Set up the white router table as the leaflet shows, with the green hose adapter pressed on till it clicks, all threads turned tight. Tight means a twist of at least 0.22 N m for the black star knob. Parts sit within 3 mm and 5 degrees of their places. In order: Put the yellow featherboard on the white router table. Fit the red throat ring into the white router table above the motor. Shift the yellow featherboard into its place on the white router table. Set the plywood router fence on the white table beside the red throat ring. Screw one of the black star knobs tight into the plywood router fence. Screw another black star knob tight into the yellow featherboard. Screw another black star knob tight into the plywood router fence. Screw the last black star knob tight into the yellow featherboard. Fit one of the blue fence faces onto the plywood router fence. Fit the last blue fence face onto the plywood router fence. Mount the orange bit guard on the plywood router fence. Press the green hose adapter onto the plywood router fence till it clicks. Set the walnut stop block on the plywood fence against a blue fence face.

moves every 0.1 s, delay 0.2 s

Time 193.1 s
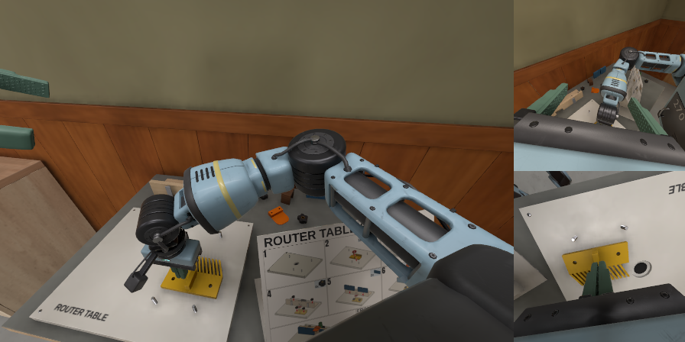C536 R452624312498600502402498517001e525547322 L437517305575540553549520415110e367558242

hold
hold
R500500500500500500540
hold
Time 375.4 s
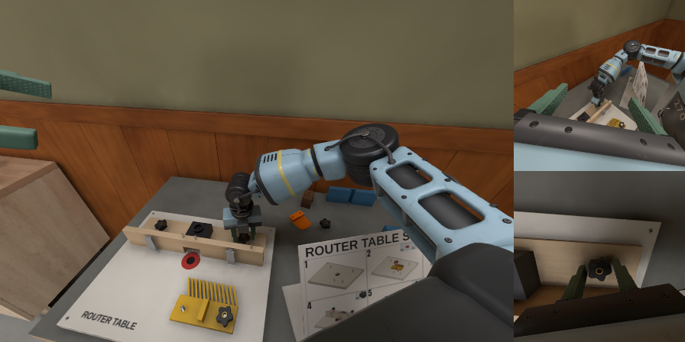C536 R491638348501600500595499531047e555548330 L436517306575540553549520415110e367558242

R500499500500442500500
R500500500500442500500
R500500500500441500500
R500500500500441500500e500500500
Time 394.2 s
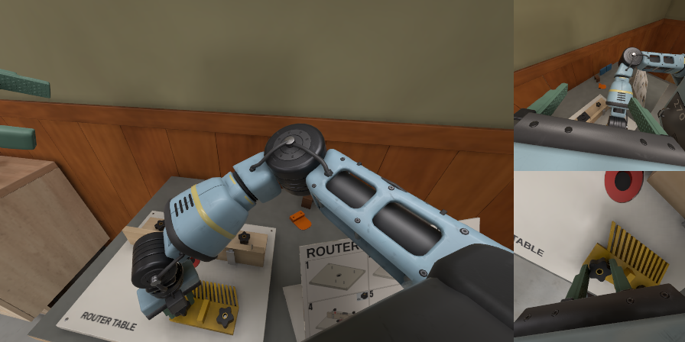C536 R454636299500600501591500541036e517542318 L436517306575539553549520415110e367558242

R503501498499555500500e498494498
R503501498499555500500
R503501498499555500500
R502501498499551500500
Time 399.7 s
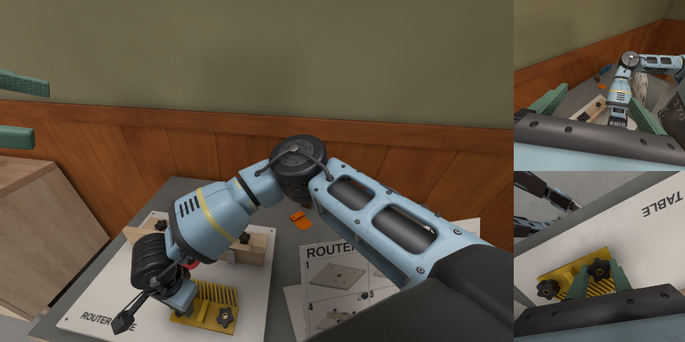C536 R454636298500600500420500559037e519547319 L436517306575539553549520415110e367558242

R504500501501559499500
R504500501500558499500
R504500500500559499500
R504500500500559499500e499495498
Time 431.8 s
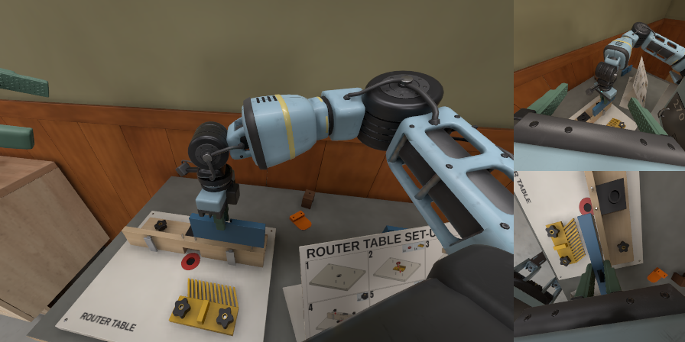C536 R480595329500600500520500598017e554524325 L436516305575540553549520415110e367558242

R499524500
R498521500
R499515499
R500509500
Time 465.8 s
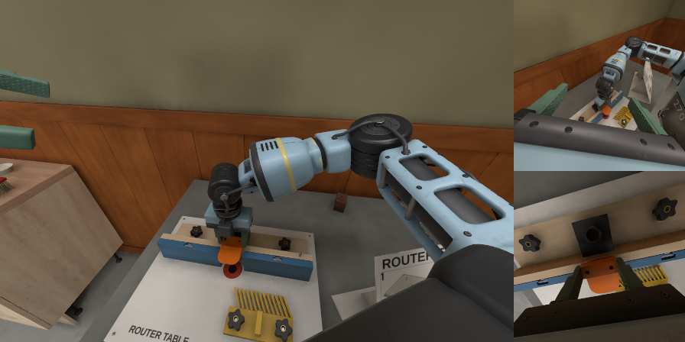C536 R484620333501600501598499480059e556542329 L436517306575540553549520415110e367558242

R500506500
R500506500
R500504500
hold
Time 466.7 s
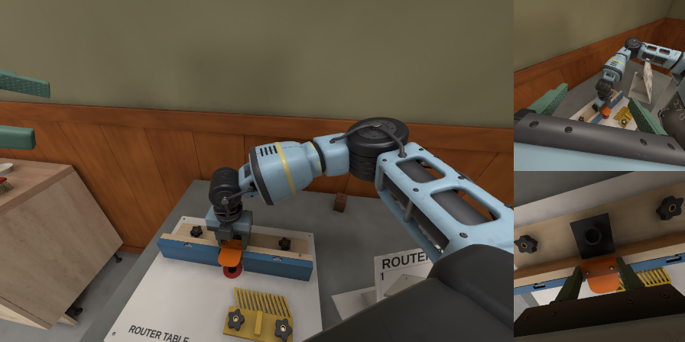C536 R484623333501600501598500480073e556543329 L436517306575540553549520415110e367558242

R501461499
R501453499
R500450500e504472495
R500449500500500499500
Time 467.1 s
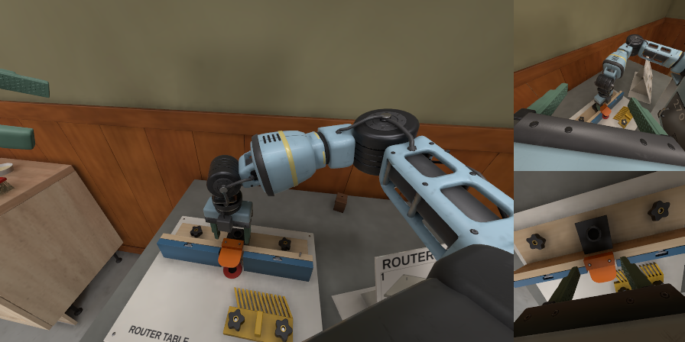C536 R484610333500600501598500480074e558535328 L436516305575540553549520415110e367558242

R500449500
R500449500
R500449500
R500450500
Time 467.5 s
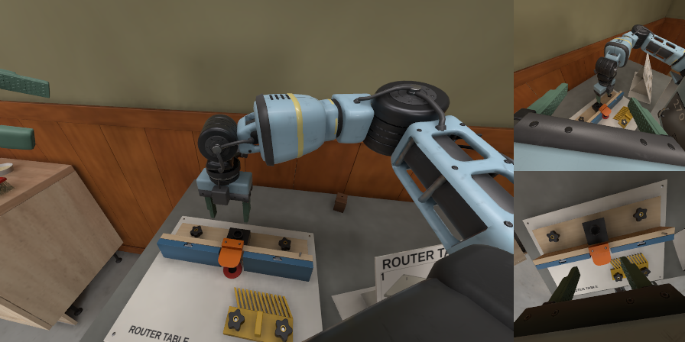C536 R484587333501600501598499480074e559524325 L436517305575539553549520415110e367558242

R500454500
R500459500
R499469500
R499480500
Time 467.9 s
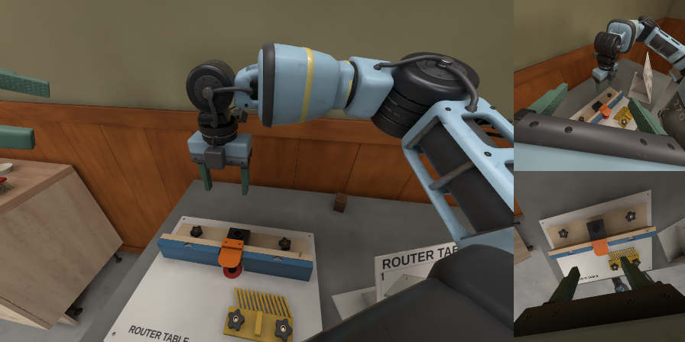C536 R484565333501600501598500480074e559515322 L436517305575540553549520415110e367558242

R500491500501500500500
hold
hold
hold
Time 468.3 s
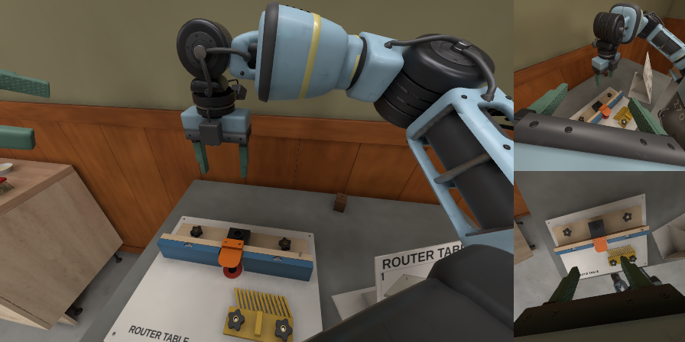C536 R484558332501600502598500480074e558513321 L436517305575540553549520415110e367558242

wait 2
B497497498
B493492494
R502499499 B488486489
B483481484
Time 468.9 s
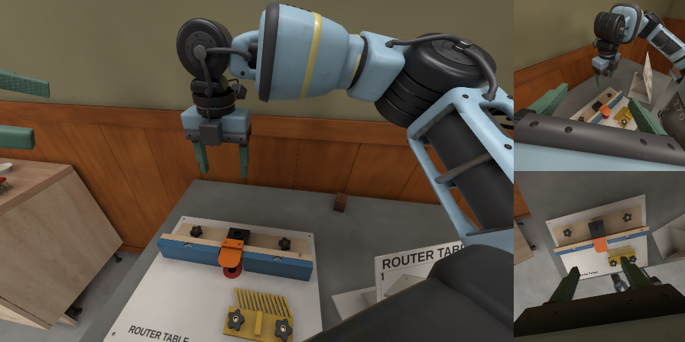C536 R484558332501600502598500480074e560513320 L437517305575539553549520415110e369558242

B478476480
B474472478
B472469476
B470467473
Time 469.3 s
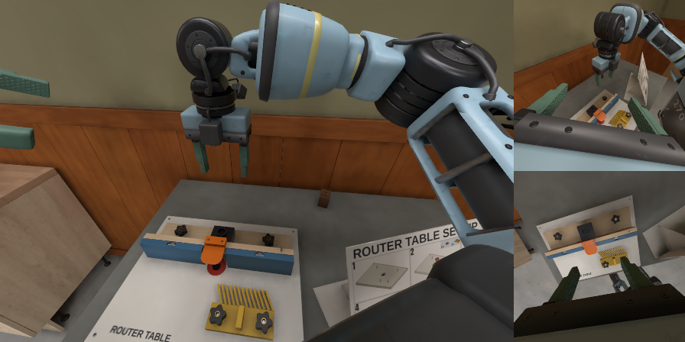C536 R484558332501600502598500480074e562513319 L437517305575539553549520415110e370558242

B468466472
B467466472
B468466472
B470467473
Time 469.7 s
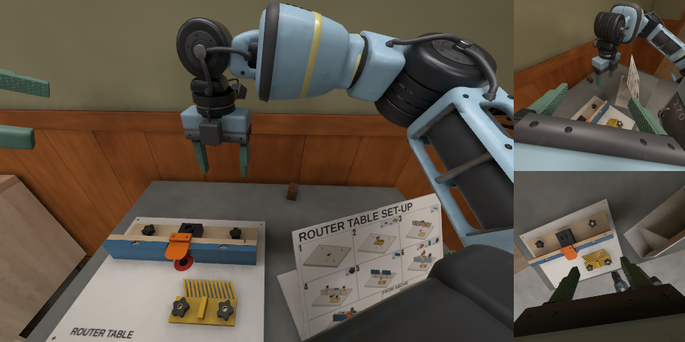C536 R484558332501600502598500480074e562513319 L437517305575540553549520415110e370558242

B472470475
B475473478
B479477481
B483482485
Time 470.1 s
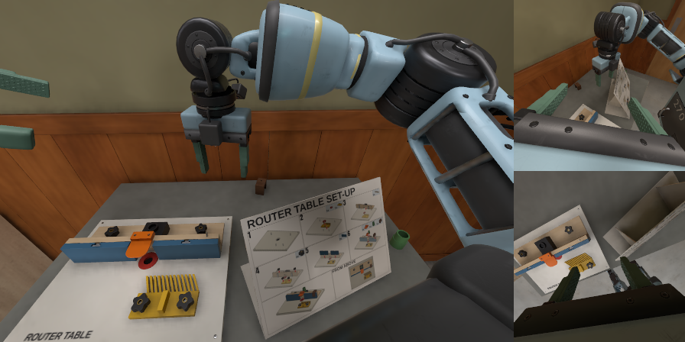C536 R484558332500600502598500480074e560513320 L436516305575540553549520415110e369558242

B488487489
B493492494
hold
B499496498
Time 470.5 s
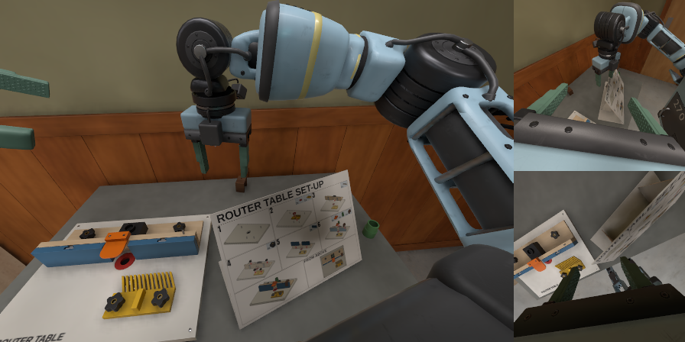C536 R484558333500600502598500480074e558513321 L436516305575540553549521415110e367558243

B497492494
B495486490
B492481486
B490476484
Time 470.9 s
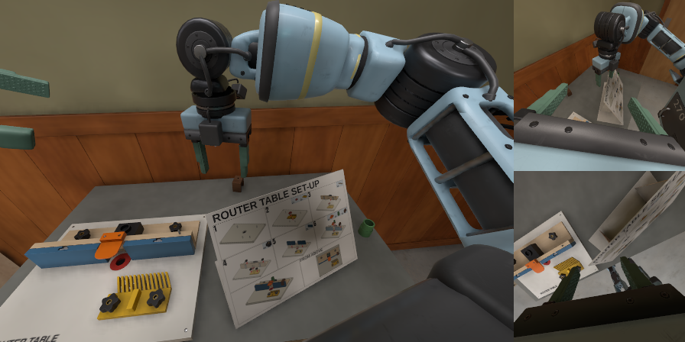C536 R484558332501600502598499480074e561513321 L437517306575539553549520415110e369558243

B489472481
B488470479
B487468477
B486466476
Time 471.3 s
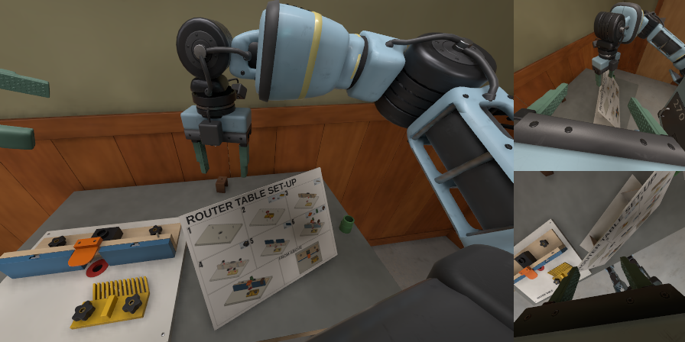C536 R484558332501600502598500480074e561513320 L437517305575539553549520415110e369558243

B485464475
B485464474
B486465475
B486467476
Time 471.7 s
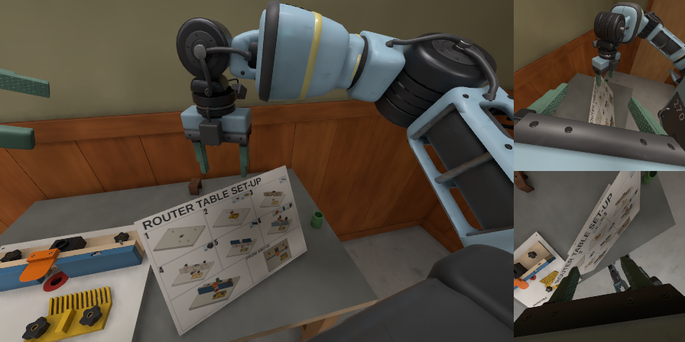C536 R484558332501600502598500480074e562513320 L437517305575540553549520415110e370558244

B487468478
B488471480
B490474482
B491479484
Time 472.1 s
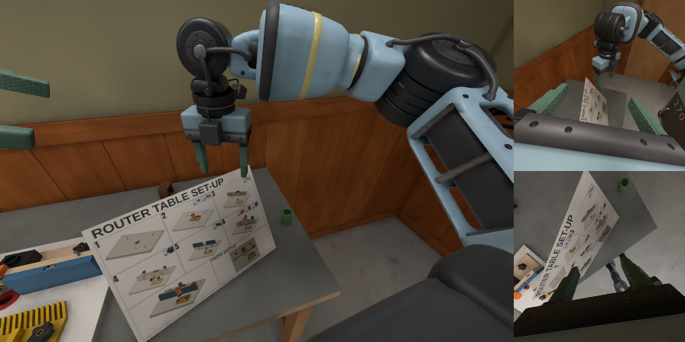C536 R484558332500600502598500480074e561513320 L436517305575540553549520415110e369558243

B493483488
B495488491
B498493495
hold
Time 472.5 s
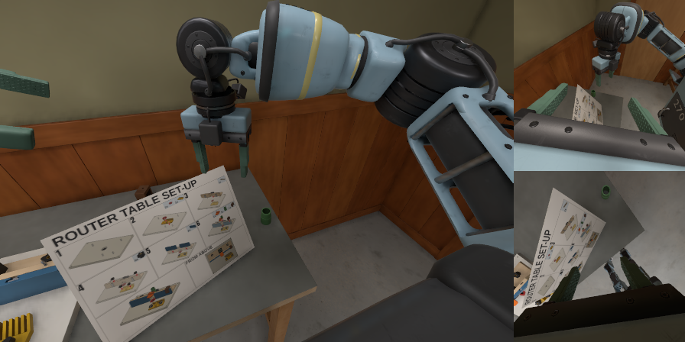C536 R484558332500600502598500480074e559513321 L436516305575540553549520415110e367558243

hold
hold
R500500500
hold
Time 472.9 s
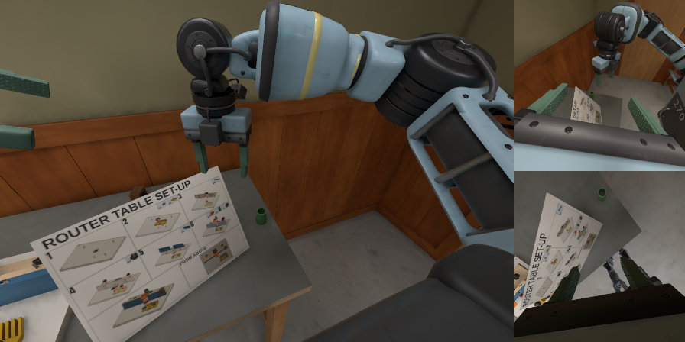C536 R484558332501600502598500480074e559513321 L436517305575540553549520415110e367558242

hold
hold
hold
hold
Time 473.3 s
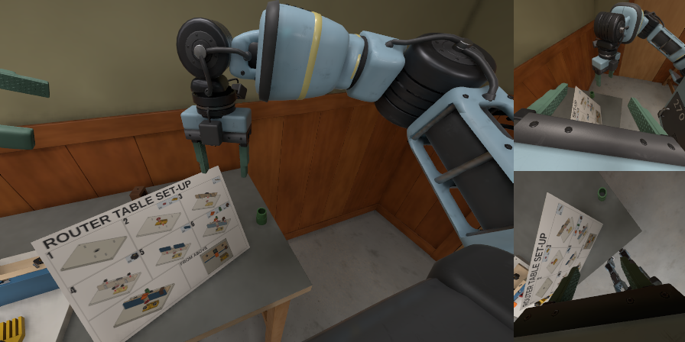C536 R484558333501600502598500480074e558513321 L436517305575540553549520415110e367558242

hold
R507506510503495501500
R515513521506489503497
R522516531508483504500
R527515538511479504497
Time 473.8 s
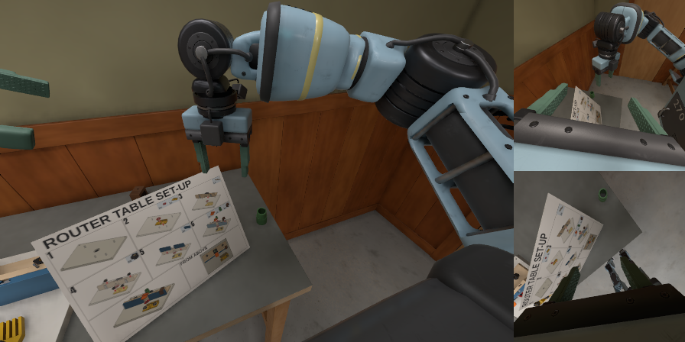C536 R486560336499600505599501485074e563515322 L436517305575539553549520415110e367558242

R529511541513477504500
R529510541513477503500
R524521534511481502500
R518536526509486501500
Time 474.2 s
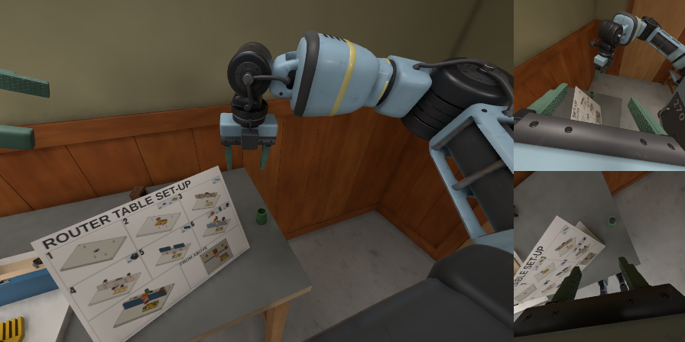C536 R498566352490597520598507518068e579522322 L436517305575540553549520415110e367558242

R512546518506490501500e519521500
R508549513505493500497
R507550510504495500500
R507551510504495501500
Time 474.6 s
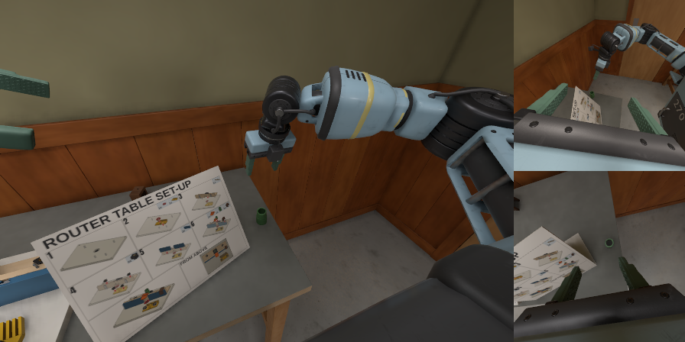C536 R506582362484594529593504538068e588532322 L436517305575540553549520415110e367558242

R507551510504495501500
R507550511504495500500
R507546510503495500500e503519500
R506542508503496500500e501516500
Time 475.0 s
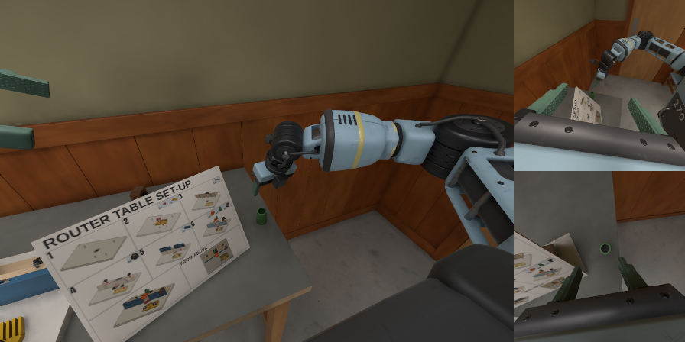C536 R510605367482593533589502545065e590543323 L436516305575540553549520415110e367558242

R503531505502497501500
R501522501
R500509500
hold
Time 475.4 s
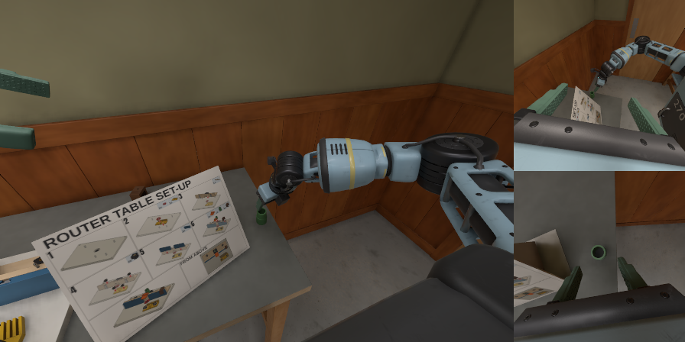C536 R512622370479591535586500550065e591550323 L436517306575540553549520415110e367558242

R500500500
hold
R499503501
R496513505
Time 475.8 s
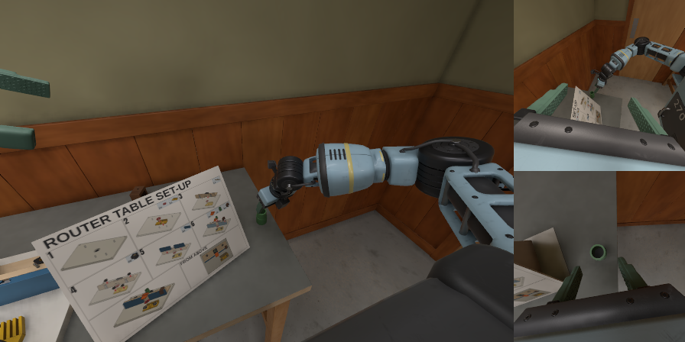C536 R512623370479591535587500550065e591550323 L436517306575540553549520415110e367558242

R493524509
R492528510
R492527510
R494523509
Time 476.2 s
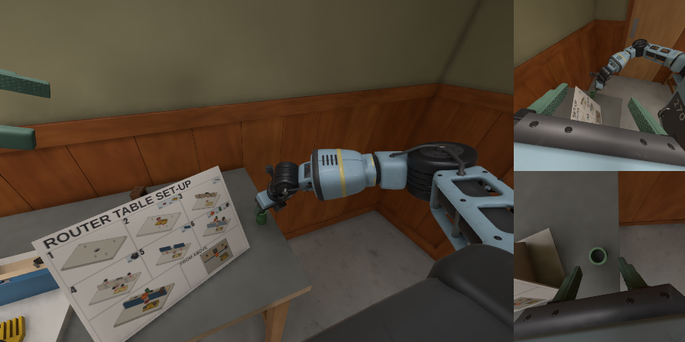C536 R509632373479591535587500550065e586555325 L436517306575540553549520415110e367558242

R496518507e489507503
R498509504
hold
R500499500
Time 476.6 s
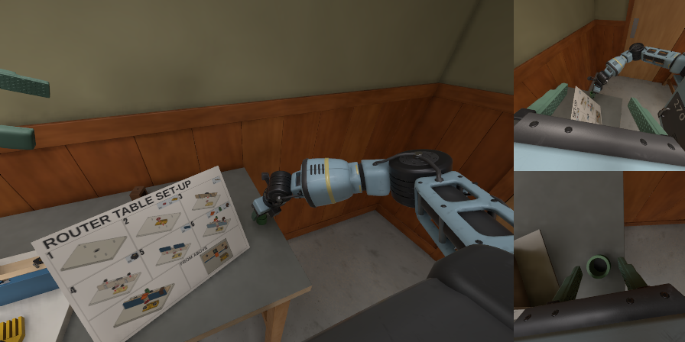C536 R508640376480592535587500550065e581558326 L436517305575540553549520415110e367558242

R500500499500500500461
hold
hold
hold
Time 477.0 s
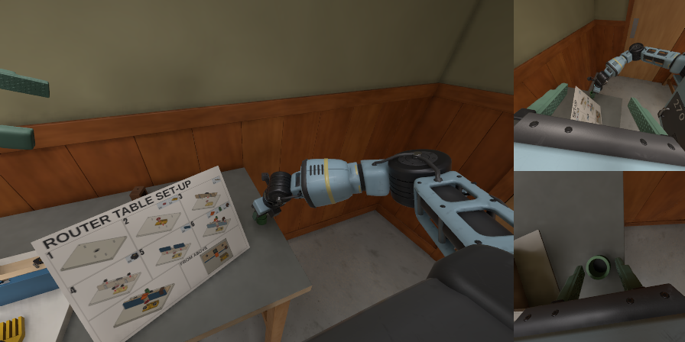C536 R508639376480591535587500550042e582558326 L436517305575540553549520415110e367558242

hold
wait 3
R500486500
R500470500
R500456501
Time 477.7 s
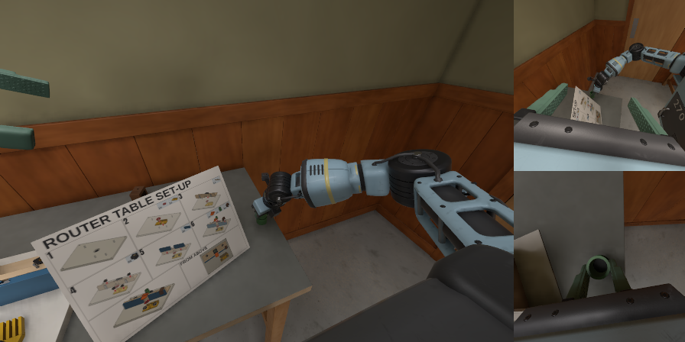C536 R508639375480592535587500550035e582557326 L436517305575540553549520415110e367558242

R501451500500500499500
R501446500e507473498
R501446500e506472497
R500446500e504474497
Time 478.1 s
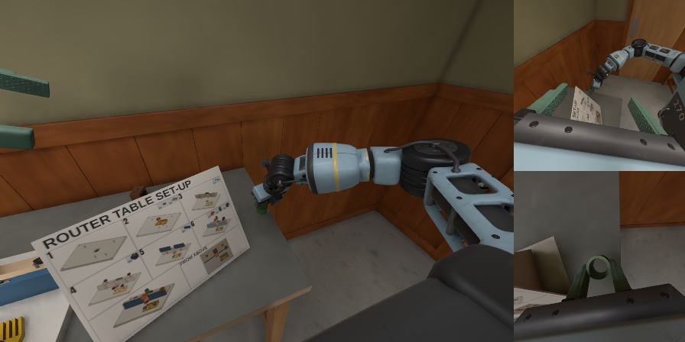C536 R508619376480591535587500550035e586547325 L436516305575540553549520415110e367558242

R500445500
R500445499
R500445500
R500445500501500499500
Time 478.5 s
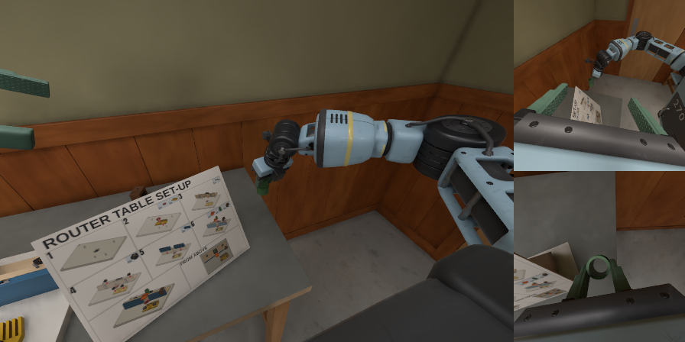C536 R508595375480591535587500550035e587536323 L437517305575540553549520415110e367558242

R500446500
R500450500e495477495
R500454501e494478495
R500465500
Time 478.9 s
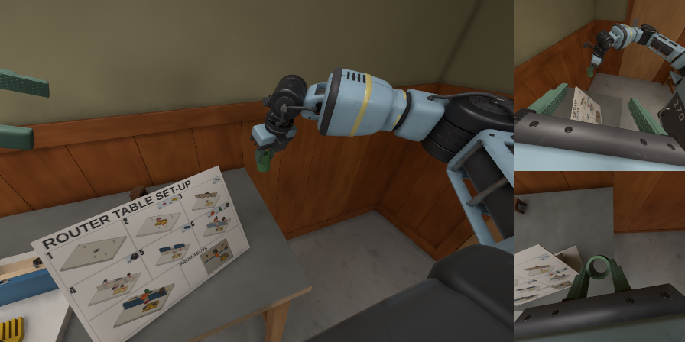C536 R508571375480591536587500550035e586527322 L437516305575540553549520415110e367558242

R500478500
R499489501
hold
R500500500
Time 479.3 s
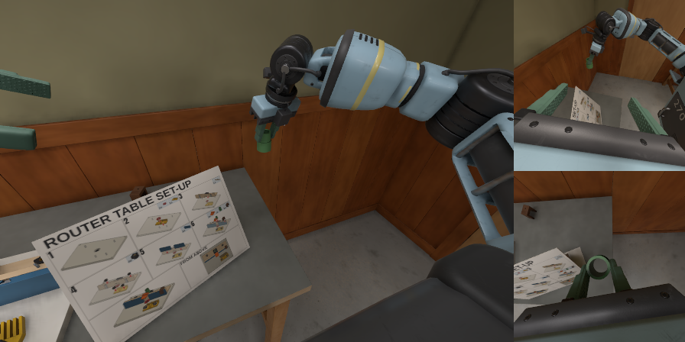C536 R508557376480591535586500550035e584522321 L436517306575540553549520415110e367558242

hold
hold
B502503506
B507507516
B512512527
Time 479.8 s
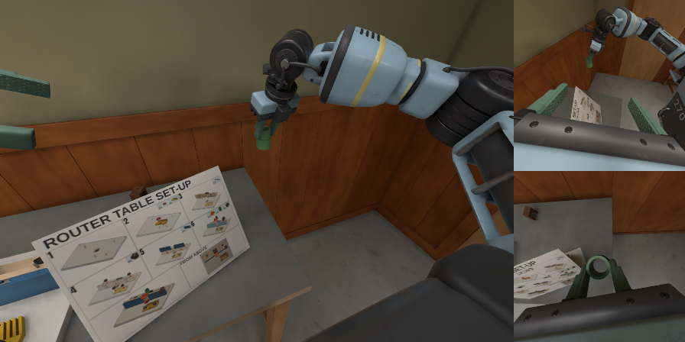C536 R507557376480591535586500550035e583522321 L436517306575540553549520415110e367558242

B516518538
R497501501 B520523548
B523527557
B526530564
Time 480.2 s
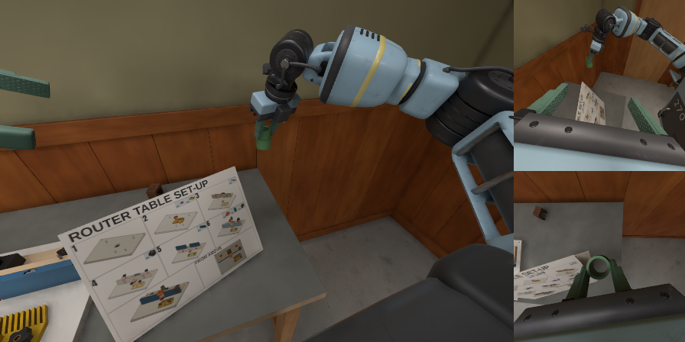C536 R507557376480591535586500550035e580522323 L436517306575540553549520415110e365558240

B528533570
B529535574
B530537576
B531537578
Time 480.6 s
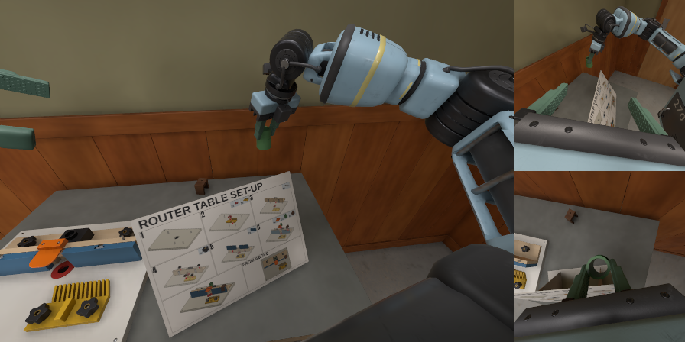C536 R507557376480591535586500550035e578522324 L436517306575540553549520415110e364558239

B531537578
B530536575
B528534570
B526531565
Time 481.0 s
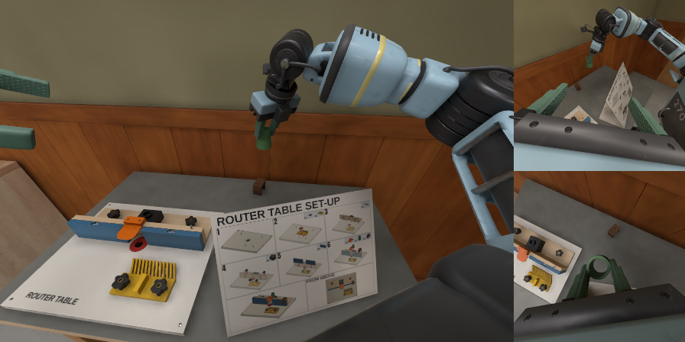C536 R507557376480591535586500550035e579522324 L436517306575540553549520415110e364558239

B523527559
B520523550
B516518540
B512514530
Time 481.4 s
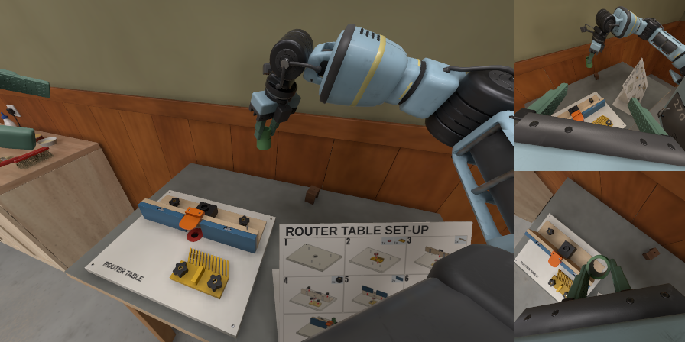C536 R508557376480591535587499550035e581522323 L436517306575539553549520415110e366558240

B508509520
hold
hold
hold
